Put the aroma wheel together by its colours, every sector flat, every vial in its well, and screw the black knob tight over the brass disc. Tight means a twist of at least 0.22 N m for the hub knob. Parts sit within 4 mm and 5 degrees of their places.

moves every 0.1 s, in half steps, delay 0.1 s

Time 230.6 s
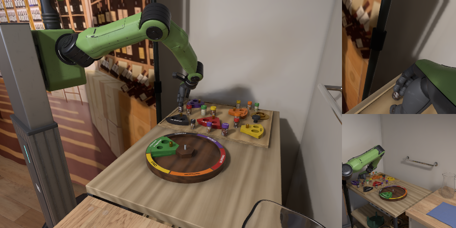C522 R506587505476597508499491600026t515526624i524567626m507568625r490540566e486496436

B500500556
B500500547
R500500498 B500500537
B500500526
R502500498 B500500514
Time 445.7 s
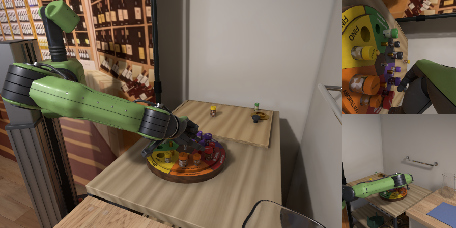C522 R518584397576563513486496599022t515521625i515573626m506544574r490541566e419528363

B500500554
B500500561
B500500567
B500500573
R498500502 B500500579
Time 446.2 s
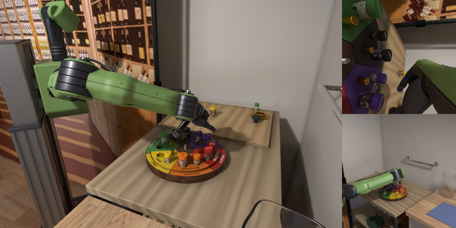C522 R532585431572563529466496594022t515521625i515573626m506544574r490541566e440528375

B500500582
B500500585
B500500586
B500500586
B500500584
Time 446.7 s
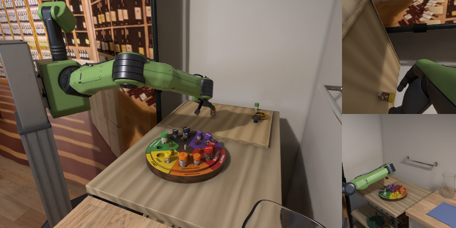C522 R538585483560563549439496579022t515521625i515573626m506544574r490541566e467528401

R498498500 B500500582
B500500577
B500500573
B500500566
B500500559
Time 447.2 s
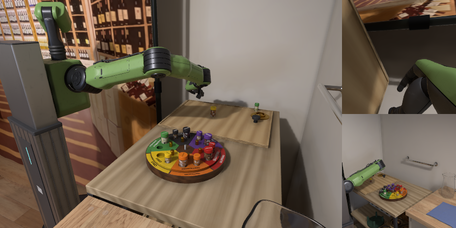C522 R530585530544563563420496560022t515521625i515573626m506544574r490541566e485527433

B500500550
R502500498 B500500542
B500500532
B500500523
B500500512
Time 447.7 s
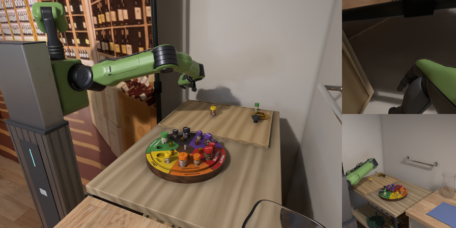C522 R520585555534563570412497547022t515521625i515573626m506544574r490541566e491528454

R502500498
hold
hold
hold
hold
R510502499503508504500
